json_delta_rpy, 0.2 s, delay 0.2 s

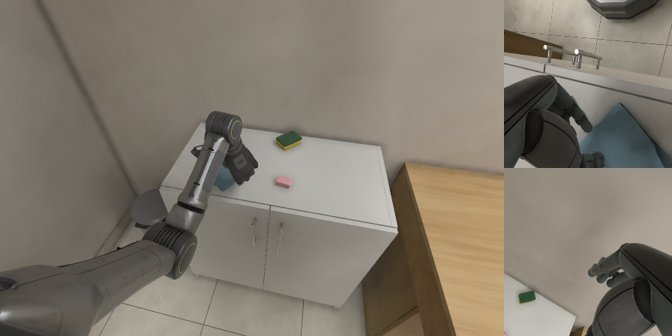R 709 -36 798, 0 0 -100, 100 0 0, 114, tips 18 -13 147, 25 124 148, 5 125 149, -15 125 145, -33 123 122. L 714 217 56, 57 34 -75, 41 67 61, 17, tips 18 -31 148, 18 -80 149, 8 -52 88, -11 -48 79, -25 -46 71. Head 13 45. Camera 137 19 681, 69 16 -71, 22 -98 0

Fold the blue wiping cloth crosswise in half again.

{"left": {"position": {"x": 4.9, "y": 4.6, "z": 4.2}, "rotation": {"roll": -3.9, "pitch": 2.8, "yaw": 0.8}, "grip": 0.22, "thumb": {"thumb_x": -0.1, "thumb_y": 2.1, "thumb_z": 0.0}, "index": {"index_x": -0.6, "index_y": -2.2, "index_z": 0.0}}}
